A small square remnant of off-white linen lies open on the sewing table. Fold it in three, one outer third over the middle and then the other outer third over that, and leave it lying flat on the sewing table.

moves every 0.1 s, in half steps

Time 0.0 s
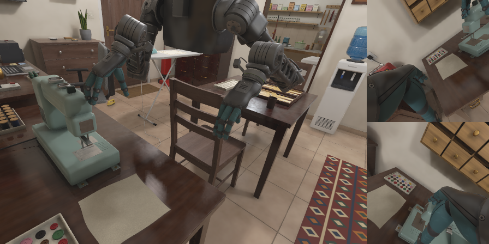C528 R445561397500600500432500427096t515488623i521606624m504606625r487607622e450560492 L539568373500600500569500573096t515512623i521394624m504394625r487393622e616547452

Rt500501500i500499500m500499500r500499500 Lt500499500i500501500m500501500r500501500
R508498510t500504501i500498501r500498500e492502504 L488506497500504500500t500496501i500502501r500502500
R521494523t500511503i500494502m500496501r500495500e482504512 L468514491500510500500t500489503i500506502m500504501r500505500
R531492537498502499500t500505501i500496501m500499500e473504516 L446520488500518500500t500495501i500504501m500501500
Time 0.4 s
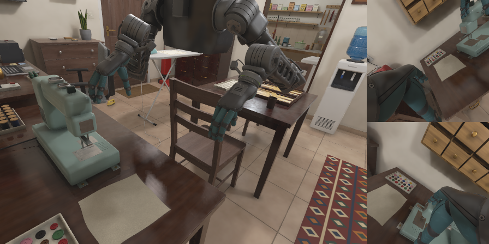C528 R448560401500600500432500427094t515494625i521602625m504604626r488603622e448561493 L534570372500600500572500569094t515506625i521398625m504396626r488397622e615547448

R540492545t500508501i500494501m500499500r500494500e465504517 L431522488502522501500t500492501i500506501m500502500r500506500
R537498549499502497500t500500499i500498499m500496499e458502520 L424520495502522501500t500500499i500502499m500504499
R529508550t500501500i500501499m500495500r500496500e455500525 L420516509501522503500t500499500i500499499m500505500r500504500
R519518555498502499500t500502500i500503499m500499500r500499500e461508537 L411514523501524503500t500499499i500501498m500505500r500505500
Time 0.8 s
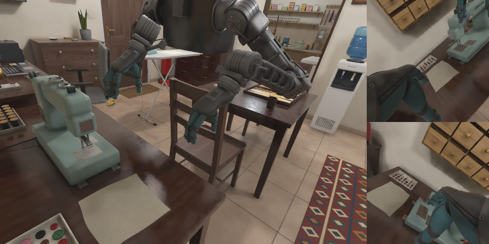C528 R456561411501600499431499428085t515497625i521594627m504600625r488598622e440561498 L517574372499600501583500556085t515503625i521406627m504400625r488402622e612547433

R514528562t500515501i500499500m500498501r500499500e479520551 L403514532501524503500t500496500i500502498m500505500r500505500
R509534566499502497500t500503500i500505498m500495500r500495500e490526563 L396512537501524503500i500503498m500505500r500505500
R502538566t500501499i500499498m500489500e491526568 L393510542502524501500t500496500i500500499m500505500r500505500e439522436
R499540564t500498499m500489500r500495500 L396508542502522501500t500496500i500504500m500505500r500505500e430530447
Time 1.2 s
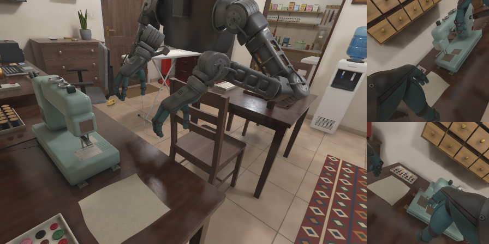C528 R457568425502600497430499429075t515503625i521593627m504593626r488593622e436566511 L495577381499600503592500540076t515498625i521408625m504406625r488409622e602550419

R496538560498502499500m500495500r500495500 L403508542501520503500t500496500m500505500r500505500e428532460
R497532548t500504500i500495499m500496500r500495500 L421506537501518503500t500496500i500504500m500505500e435528474
R497524537t500506500i500501500r500496500 L441506528502514501500t500499500i501500500m500501500
R500514522t501519499i500493500m500494499 L463502516502508501500t500489500i500506500m500503500
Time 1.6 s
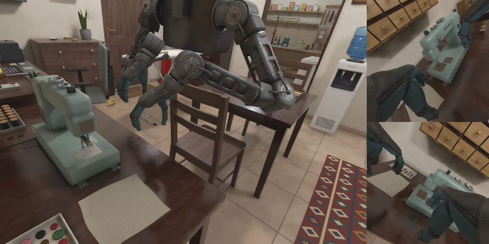C528 R457574435502600496429499429066t515508625i521590626m504588626r488588622e434569524 L479579388498600504596500528069t515495625i521412626m504411625r488412622e588556412

Rt500504500i500499500m500498500r500499500 Lt499500500i500499500m500501500
R502502501t501514498i500489499m500495499 L499500502t500490500i500506500m500504500
Rt499491500i500500499m500502500 Lt500504500i500499500m500501500
Lm500501500
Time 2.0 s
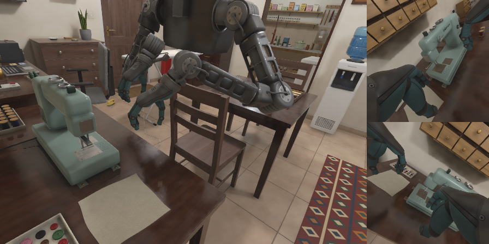C528 R457575435502600497429499429054t515515624i521583625m504585625r488588622e434569525 L478579389498600504596501528060t515489625i521415626m504413625r488412622e586556412

hold
Rt500495500 B500500507
B500499520
L501500498 B500498535
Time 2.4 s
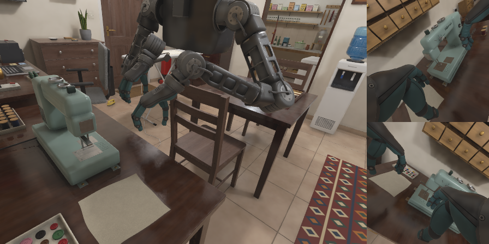C528 R459575433502600497432499427064t515507624i521586625m504587625r488588622e433569523 L482579388498600504595501532065t515493625i521414626m504413625r488412622e588556414

B500498548
B500498559
B500497567
B499497571
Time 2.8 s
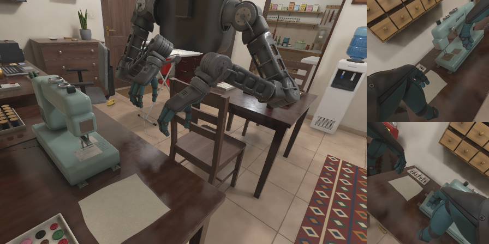C528 R472575425503600497447499416064t515507624i521586625m504587625r488588622e430569509 L503579384497600503587501549065t515493625i521414626m504413625r488412622e602556428

B499497572
B500497569
B499497563
B499498554
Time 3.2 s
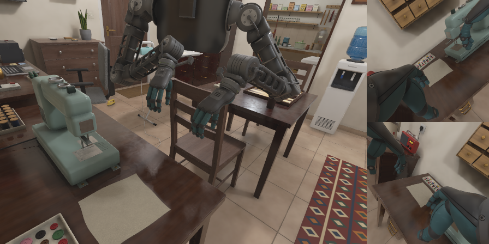C528 R488575419503600498465499406064t515507624i521586625m504587625r488588622e430569493 L526579385496600503576501565065t515493625i521414626m504413625r488412622e614556449

B500499542
B500499528
B499500513
hold
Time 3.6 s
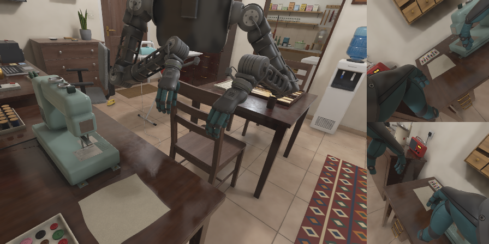C528 R494575418503600498471499404064t515507624i521586625m504587625r488588622e431569486 L535579387496600502571501571065t515493625i521414626m504413625r488412622e619556459

hold
hold
hold
hold
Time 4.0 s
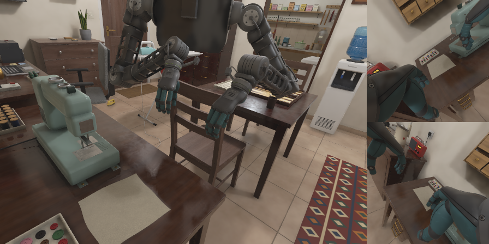C528 R494575418503600498471499404064t515507624i521586625m504587625r488588622e431569486 L535579387496600503571501570065t515493625i521414626m504413625r488412622e619556459

hold
hold
hold
R500508500e500508500 L500508500e500508500
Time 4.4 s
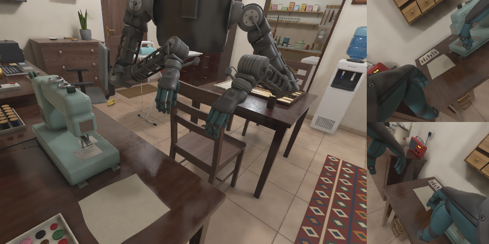C528 R494575418503600498471499404064t515507624i521586625m504587625r488588622e431569486 L535579387496600502571501570065t515493625i521414626m504413625r488412622e619556459

R500522500e500522500 L500522500e500522500
R500538500e499536502 L500538500e499536502
R500548500e498542503 L500548500e501542503
R500550500e498544503 L500550500e501542503
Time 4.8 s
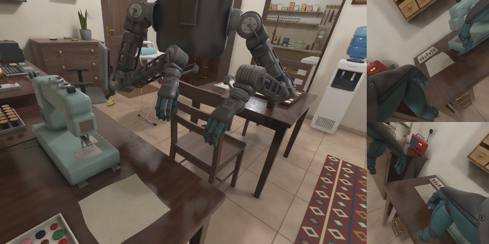C528 R494584418503600498471499404064t515507624i521586625m504587625r488588622e431576486 L535588387496600503571501570065t515493625i521414626m504413625r488412622e619563459

R502542501e500542500 L502542501e502542501
R502528501e504540493 L502528501e501538496
hold
hold
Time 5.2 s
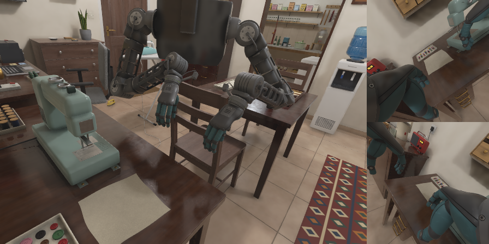C528 R494589418503600498471499404064t515507624i521586625m504587625r488588622e431584486 L535592387497600502571501570065t515493625i521414626m504413625r488412622e619571459

hold
hold
hold
R490512486501504498500t500502500i500498500r500498500 L485508486501504498500t500501500r500502500
